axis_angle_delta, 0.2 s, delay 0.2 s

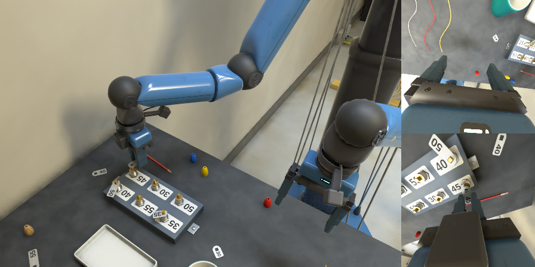R 452 -527 921, -4 0 -100, -45 -89 2, 18. L 519 -93 1027, 13 -16 -98, -12 -98 15, 94. Camera 968 -121 1602, -67 -29 -68, -40 92 0

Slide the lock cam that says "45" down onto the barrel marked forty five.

right position: 0.1 0.0 -0.5; rotation: 0.20 -0.61 0.77 0.1; gripper: 0.0
left position: 0.0 0.0 0.0
